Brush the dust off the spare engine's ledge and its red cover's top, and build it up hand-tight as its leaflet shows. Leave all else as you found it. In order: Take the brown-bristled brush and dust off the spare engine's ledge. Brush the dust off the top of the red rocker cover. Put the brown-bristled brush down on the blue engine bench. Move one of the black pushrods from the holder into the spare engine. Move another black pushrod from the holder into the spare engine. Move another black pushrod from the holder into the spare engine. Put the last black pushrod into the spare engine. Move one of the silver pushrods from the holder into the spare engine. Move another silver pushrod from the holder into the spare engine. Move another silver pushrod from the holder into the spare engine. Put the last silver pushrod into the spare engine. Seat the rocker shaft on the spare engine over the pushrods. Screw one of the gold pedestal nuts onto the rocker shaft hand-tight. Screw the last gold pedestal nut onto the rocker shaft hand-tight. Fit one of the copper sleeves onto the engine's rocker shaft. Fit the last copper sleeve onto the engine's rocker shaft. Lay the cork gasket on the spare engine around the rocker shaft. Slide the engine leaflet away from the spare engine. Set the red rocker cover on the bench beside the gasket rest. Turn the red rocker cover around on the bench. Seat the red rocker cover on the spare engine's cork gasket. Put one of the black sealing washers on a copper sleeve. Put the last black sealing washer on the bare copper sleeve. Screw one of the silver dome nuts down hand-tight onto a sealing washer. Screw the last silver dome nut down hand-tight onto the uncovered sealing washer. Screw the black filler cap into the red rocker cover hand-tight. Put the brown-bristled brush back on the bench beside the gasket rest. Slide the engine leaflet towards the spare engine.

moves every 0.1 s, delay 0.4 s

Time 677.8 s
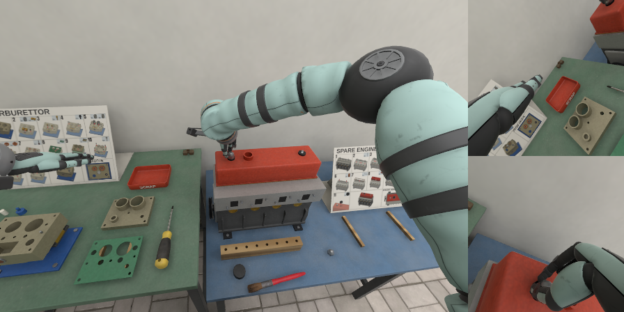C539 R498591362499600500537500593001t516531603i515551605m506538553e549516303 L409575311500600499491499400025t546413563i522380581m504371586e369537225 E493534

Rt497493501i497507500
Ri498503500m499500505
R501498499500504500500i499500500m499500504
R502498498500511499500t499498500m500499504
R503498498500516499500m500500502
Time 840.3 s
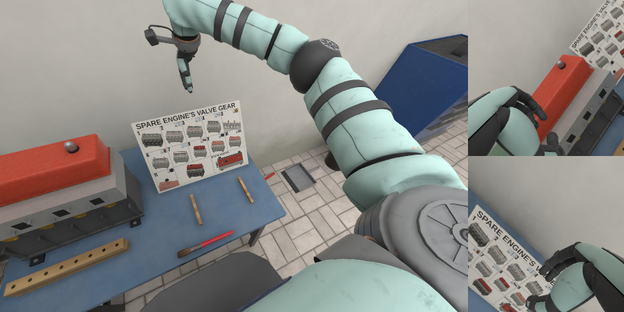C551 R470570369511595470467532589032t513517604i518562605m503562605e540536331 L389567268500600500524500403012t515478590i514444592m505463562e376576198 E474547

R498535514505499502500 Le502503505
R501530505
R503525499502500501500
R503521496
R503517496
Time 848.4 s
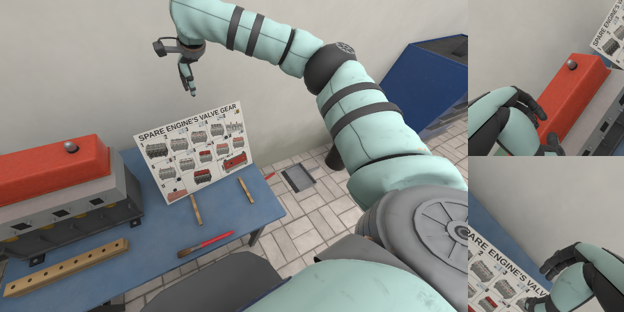C551 R472570365509598482457520588036t512515604i518564605m504564605e549536332 L383570280500600501524500403012t515478590i514444592m505463562e379581210 E474547

hold
hold
hold
hold
hold
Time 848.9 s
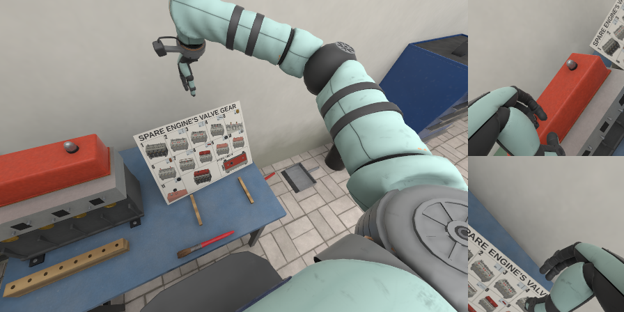C551 R472570365509598482457520588036t512515604i518564605m504564605e549536331 L383570280500600501524500403012t515478590i514444592m505463562e379581210 E474547

hold
hold
hold
hold
hold
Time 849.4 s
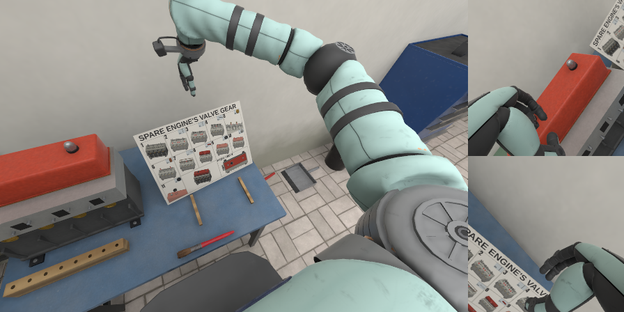C551 R472570365509598482457520588036t512515604i518564605m504564605e549536331 L383570280500600501524500403012t515478590i514444592m505463562e379581210 E474547

done
